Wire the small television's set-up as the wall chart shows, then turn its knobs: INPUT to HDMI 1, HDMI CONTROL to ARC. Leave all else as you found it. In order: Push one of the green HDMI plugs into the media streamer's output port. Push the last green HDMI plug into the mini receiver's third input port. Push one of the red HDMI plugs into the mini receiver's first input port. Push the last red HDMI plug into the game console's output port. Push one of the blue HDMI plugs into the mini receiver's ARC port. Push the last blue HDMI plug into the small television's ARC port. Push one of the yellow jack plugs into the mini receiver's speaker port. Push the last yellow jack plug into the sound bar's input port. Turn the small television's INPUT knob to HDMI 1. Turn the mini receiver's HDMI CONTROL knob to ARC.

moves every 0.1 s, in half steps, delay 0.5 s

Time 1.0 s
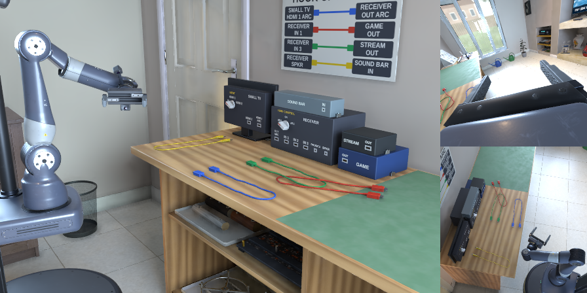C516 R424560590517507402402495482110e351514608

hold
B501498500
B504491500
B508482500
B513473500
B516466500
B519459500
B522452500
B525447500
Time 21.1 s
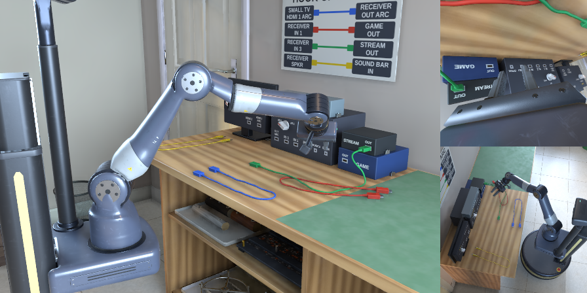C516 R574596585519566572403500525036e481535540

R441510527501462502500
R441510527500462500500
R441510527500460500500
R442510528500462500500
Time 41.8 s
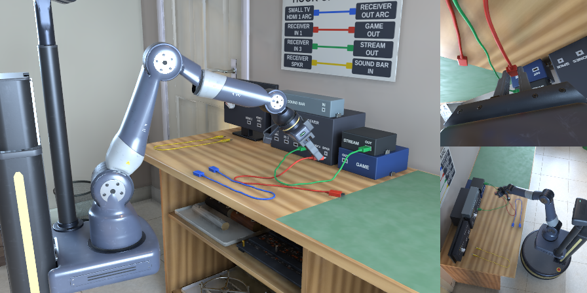C516 R572600576563577512481500598020e460523548

R463500598500482500500
R463500598501484502500
R463500598503484501500
R465500597502482499500
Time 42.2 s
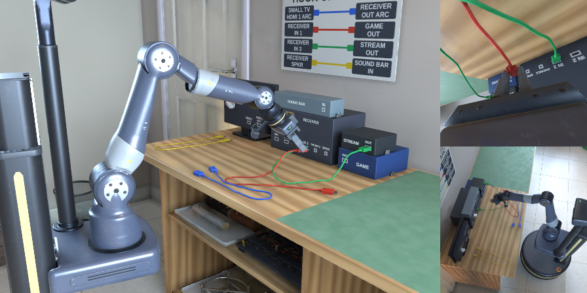C516 R564600598561577521468500595020e457522553

R471504591500484500500
R484514577500486500500
R498524559501488502500
R511528536503492501500
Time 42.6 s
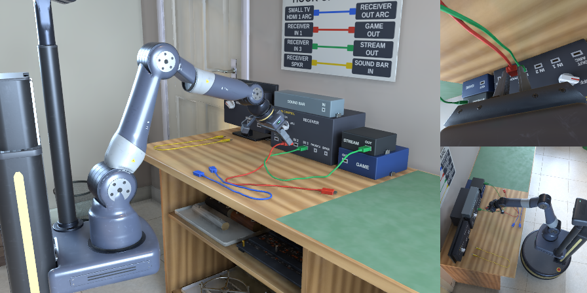C516 R556600620557577528457500590020e456523560

R516526521
R513516508
R507506503
R502500499
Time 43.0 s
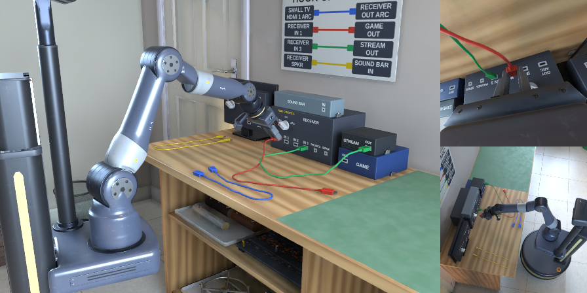C516 R550602640554577534446500584020e458527568

hold
hold
hold
hold
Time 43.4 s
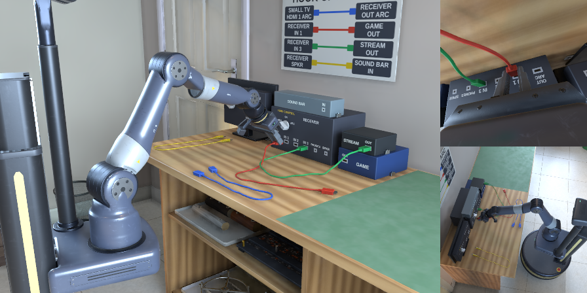C516 R553608646552577537443499582020e462531572

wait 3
R503498501
R505498504
R508500505501500497500
R509500506502500496500
R509498506
R510496505
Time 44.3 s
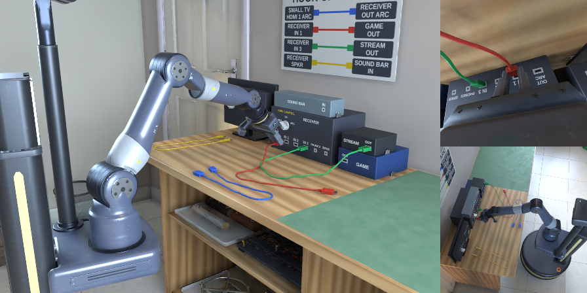C516 R553608646552577537443499582020e463531573

R512498507
R513500508
R518500512
R524502515
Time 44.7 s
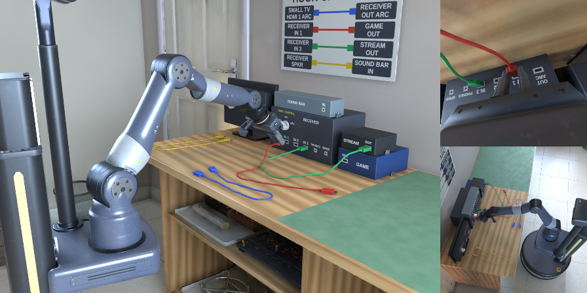C516 R555608648553576537443499582020e464532574

R525504517
R528506518
hold
R520506513504500495500
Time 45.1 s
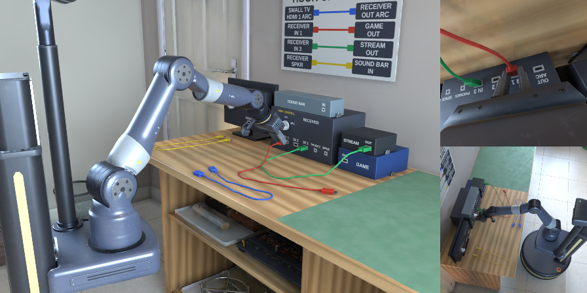C516 R556608649553576537443500582020e465534575

hold
hold
R513502508504500495500
R504500502
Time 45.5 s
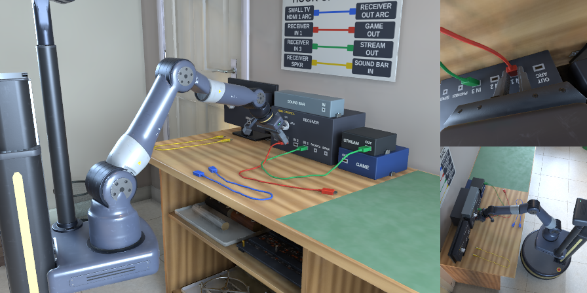C516 R558608650552577537443499582020e467535576

R502498499
R499498498
R499496498
hold
hold
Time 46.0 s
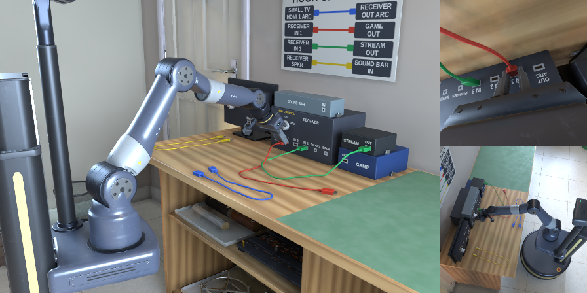C516 R558608650553576537443499582020e467535576

R499496498500500500513
hold
hold
hold
hold
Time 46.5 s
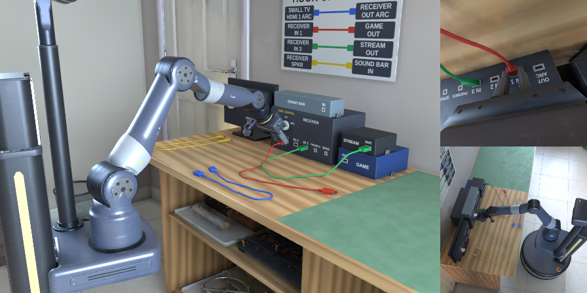C516 R558609650554575538443499582020e466534575

hold
hold
hold
R499500496
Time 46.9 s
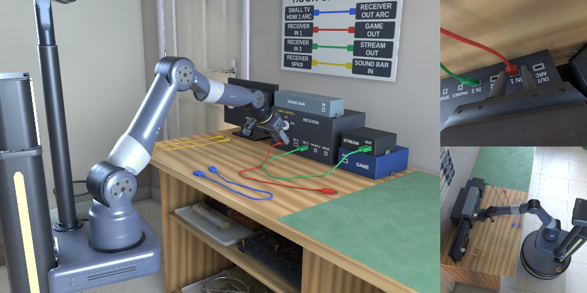C516 R558608650554575538443499582033e466534575

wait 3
R496496498
R493494493
R482488483500502500500
R473482473502504499500
R474482453501512497500
R485484433501520497503
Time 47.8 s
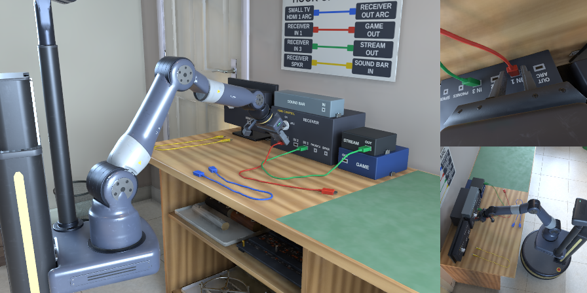C516 R558608649554575538443499582033e466534575

R503488412501526497500
R516494399502530496500
R523498392502532496500
R525498391501532497500
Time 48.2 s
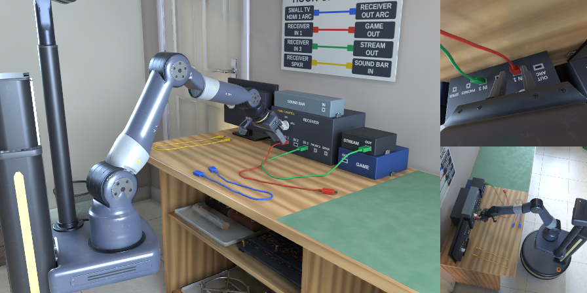C516 R553606645555575537445499584033e462531572

R526498390499532496500
R526500390499532496500
R525498391499532496500
R524498394499532496500
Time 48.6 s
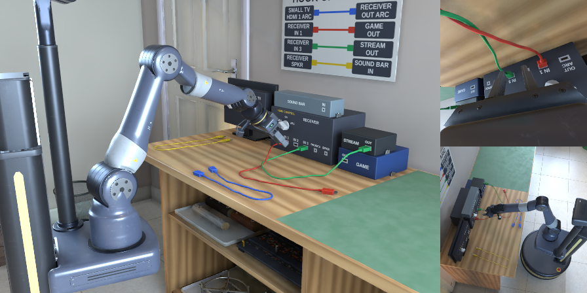C516 R555604626563573526463499593036e457525565

R526498390499534496500
R526498390499534496500
R524500394499532496500
R524498394499532496500
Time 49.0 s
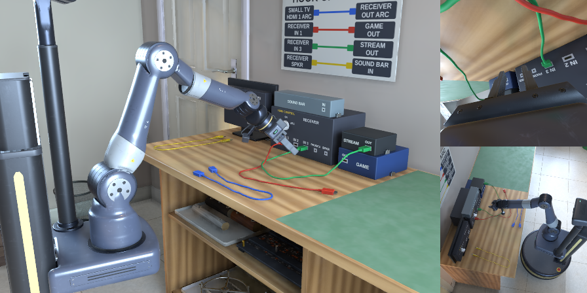C516 R561604602570571510487500599036e455523558

R525498391498532497500
R522498395498530497500
R519500409498526497500
R515500428498522497500
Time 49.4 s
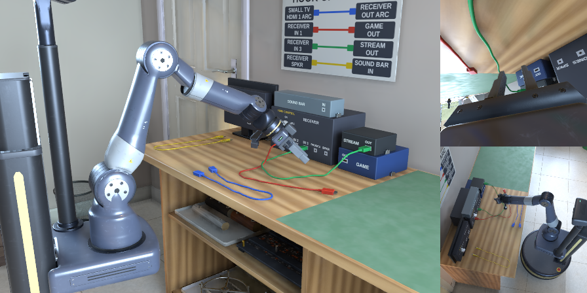C516 R566604578572569492512499599036e456522553

R510498453498514497500
R504496481499506498500
R501498494
R499500498500502500500
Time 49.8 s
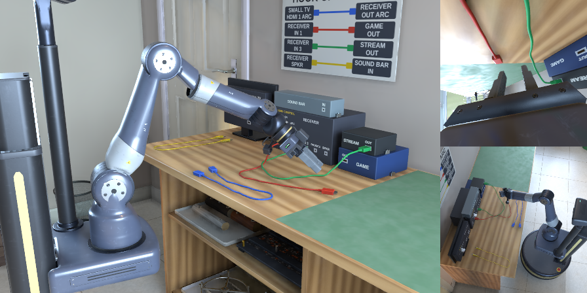C516 R572604555570567475534500594036e459523549

hold
hold
hold
hold
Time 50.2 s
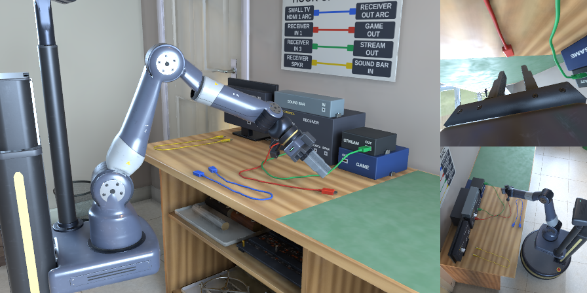C516 R574604547568566468542500591036e462524548

hold
R498500501
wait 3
R499506498
R501516497
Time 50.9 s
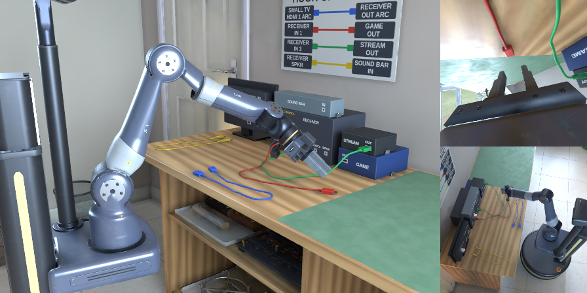C516 R574604546568566468543500590036e462524548

R504534495
R508546495
R510544493
R508532495
R504520495
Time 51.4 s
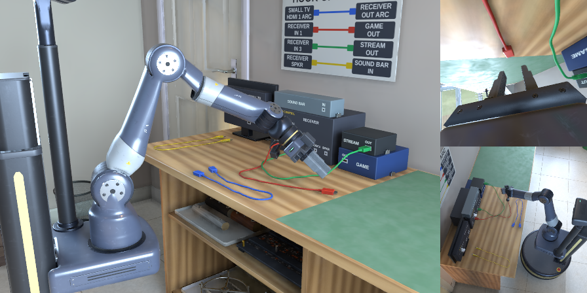C516 R574605547568566468543500590036e462524548

R501510497
R500504500
R500500500
hold
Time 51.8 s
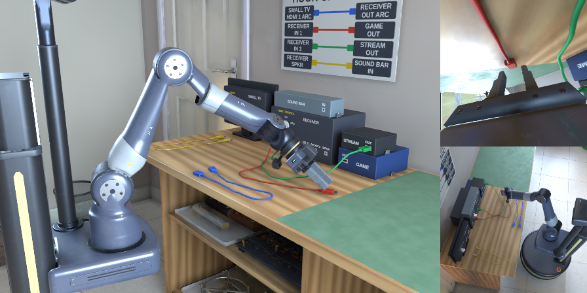C516 R576614546568566468543500590036e468527549

R499498498500500500464
hold
hold
hold
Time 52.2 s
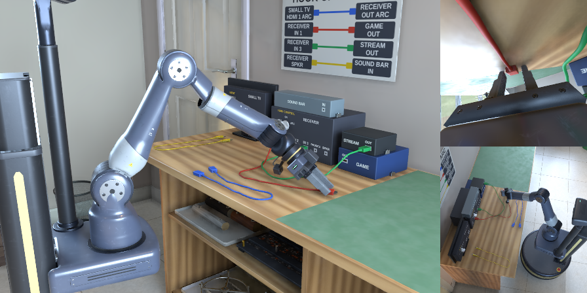C516 R576617545568566468543500590036e470528549

hold
hold
hold
hold
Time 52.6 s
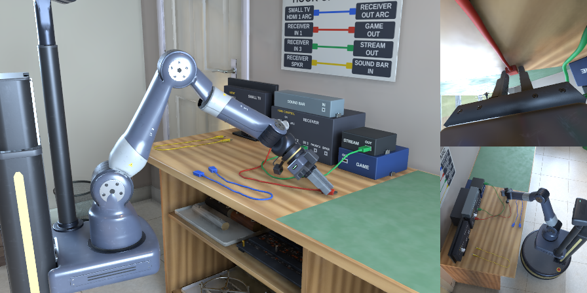C516 R576617545568566468543500590021e470528549

R500496500
R500492500500498500500
R499478503500496500500
R502464506500494500500
R504458514500486500500
R505458523500476500500
R507468533500468500500
R512482545501464502500
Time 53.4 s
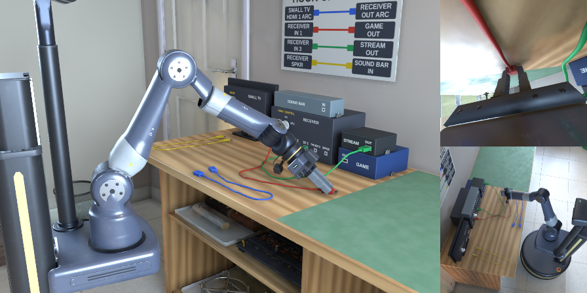C516 R576616545568566468542500591020e469528549

R514488551502464499500
R515492552502464499500
R514494555500462500500
R514494555500462500500
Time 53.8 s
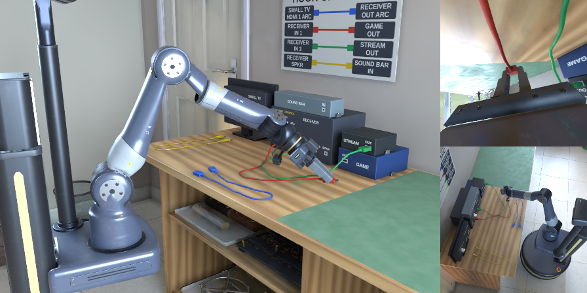C516 R578608549571566476532500595020e465525547

R513494556500462500500
R513494556500462500500
R513494556500462500500
R514492555500462500500
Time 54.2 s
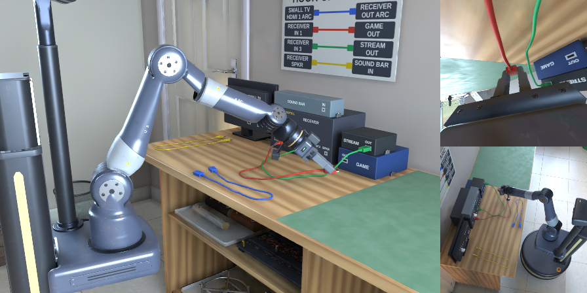C516 R581605559575566496506500600020e464524547

R515496552500462500500
R516500550502464499500
R518510543502470499500
R523522535502478499500
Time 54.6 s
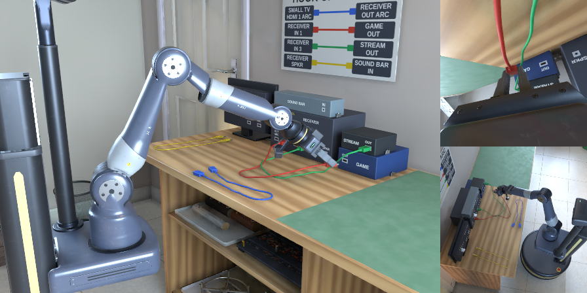C516 R584604571573566516478500598020e467526547

R522526526500488500500
R518524517500494500500
R510514508
R504506502
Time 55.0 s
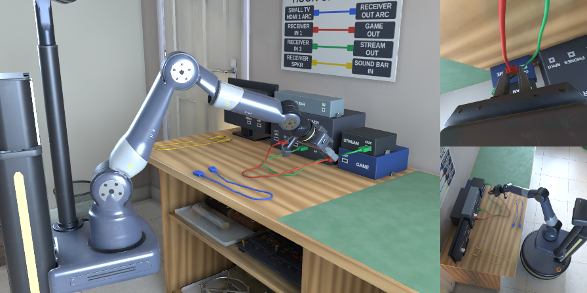C516 R587604583566566536453500588020e473529547

R500498500
hold
hold
hold
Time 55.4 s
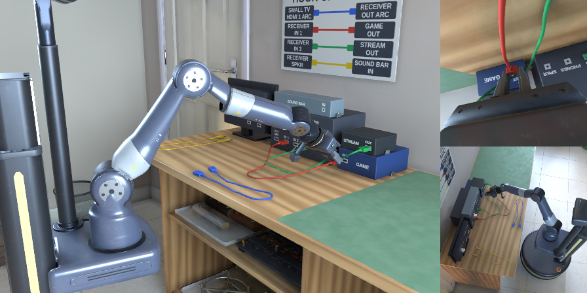C516 R592609589562566543443500582020e480535549

hold
hold
hold
R499500498
R499502498501500497500
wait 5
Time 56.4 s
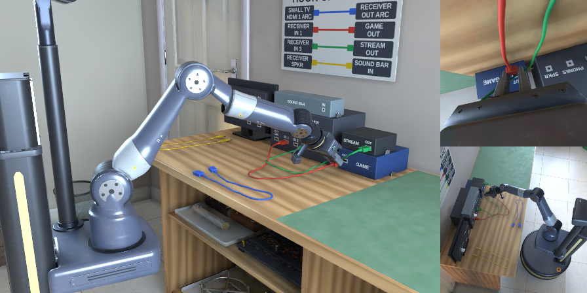C516 R593610589562566543443500582020e481536549

R501498502
R505496504
R509494506
R512492507
R510496508
R510498508
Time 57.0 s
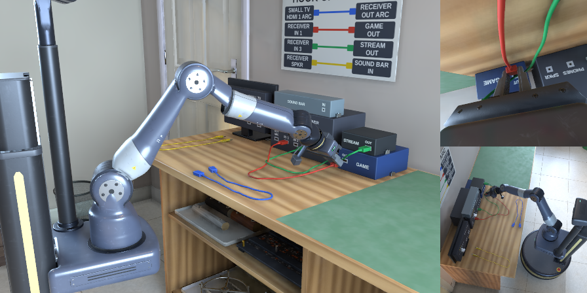C516 R593610589562565543443500582020e481536549

R511498510
R514498510
R519500514
R525504517
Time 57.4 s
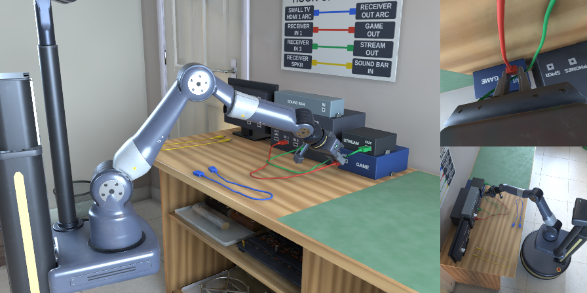C516 R595609591562565543443500582020e482537550

R528504518502502496500
R531506518
R529506519
hold
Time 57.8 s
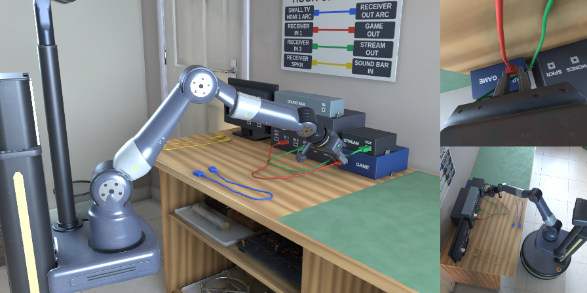C516 R597609592562566543443500582020e484539551

hold
R524506515
R523506514
R515504509
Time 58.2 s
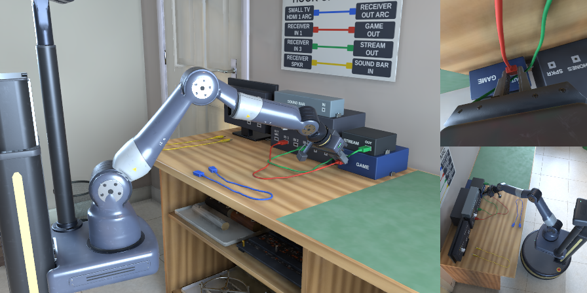C516 R598609593561567543443500582020e485540551

R507500503
R500498500
R499498498
hold
hold
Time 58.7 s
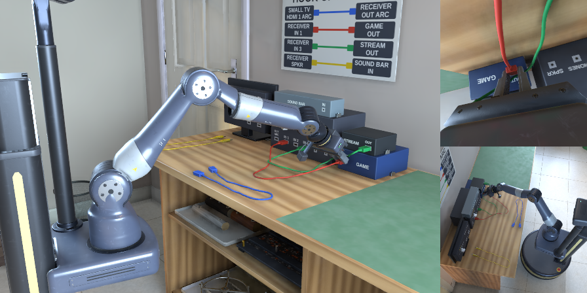C516 R598609593561567543443500582020e485540551

hold
R499498498500500500513
hold
R497498499
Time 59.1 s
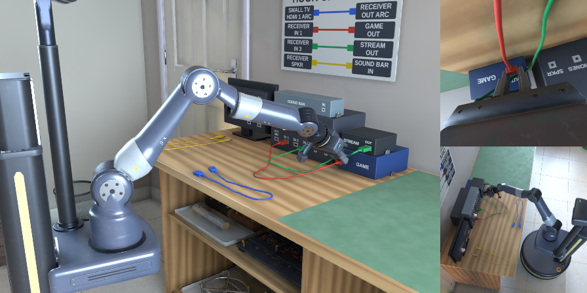C516 R598610593562565543443500582020e484539551

hold
hold
hold
R496498498
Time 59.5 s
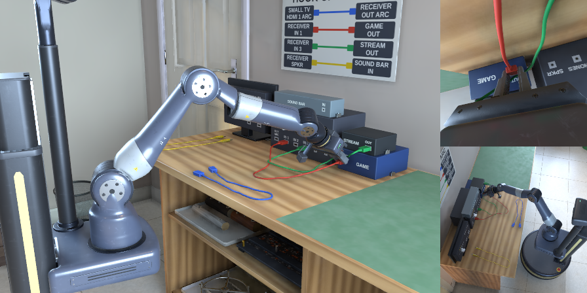C516 R598609593562565543443500582024e484539551

R492496495
R482490488
R470486479
R453480468500496500500
R441478460500488500503
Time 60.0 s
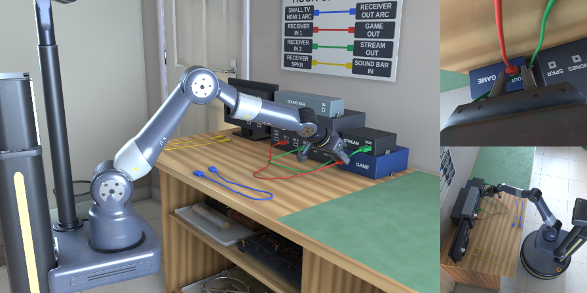C516 R598609593562565543443500582033e484539551

R431480457500480500500
R422484460500472500500
R418488472498466501500
R419494489498464501500
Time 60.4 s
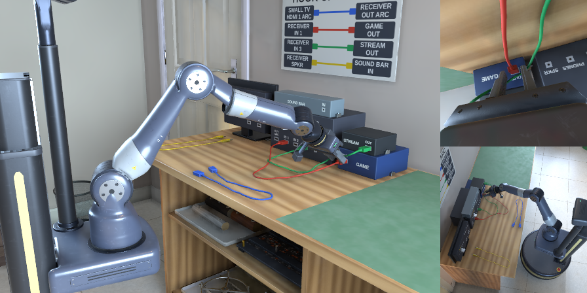C516 R593607590562565543443500582033e481536550

R418500499499462503500
R417500504499462503500
R418502506498462501500
R419502507498462501500
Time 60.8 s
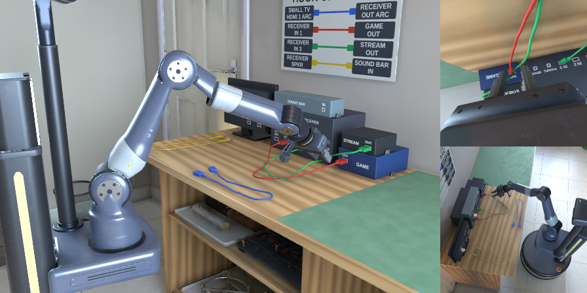C516 R577604581554565553430500571036e471528543

R419502507498462501500
R418500506498464501500
R418500506498462501500
R418500506499462503500
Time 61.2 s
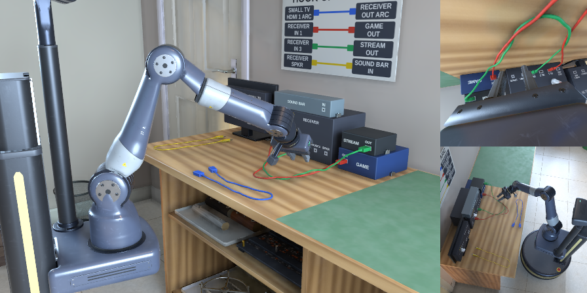C516 R559603581537566566413500549036e464524540

R420502505499464503500
R418502506498462501500
R419500507500462500500
R420500505500462500500
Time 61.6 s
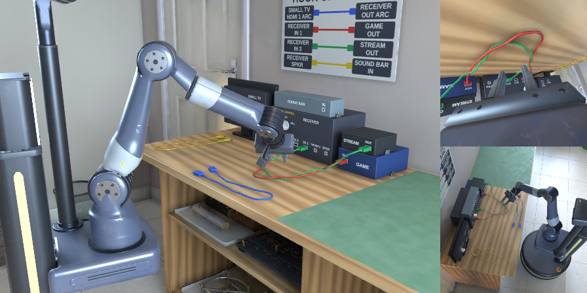C516 R541603582517567572403501523036e459521538

R418502503498462501500
R420500505498464501500
R418500506498464501500
R418500506497462499500
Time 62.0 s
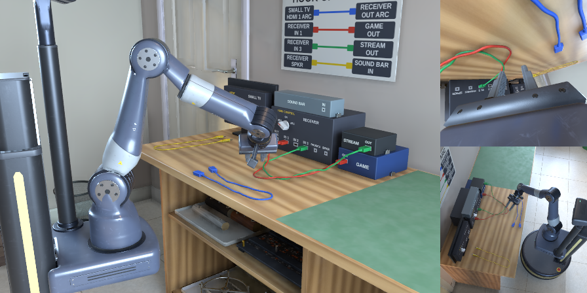C516 R524604584496567574400500494036e454520538

R420500505499462498500
R424500504500464500500
R439500502498472501500
R455500501500480500500
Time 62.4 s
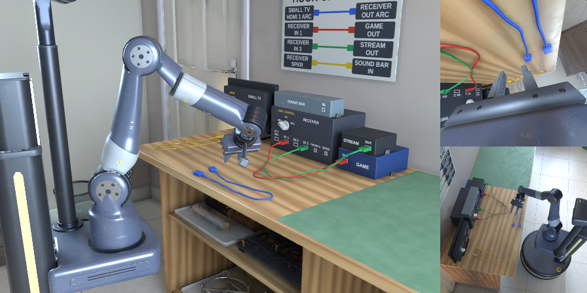C516 R506604585476568569406500467036e450518539

R472500501500488500500
R488500500
R497500499500498500500
hold
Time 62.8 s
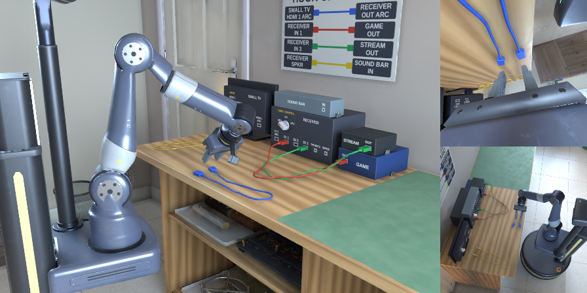C516 R489604586459569560418500443036e444517541

hold
R502498499
hold
hold
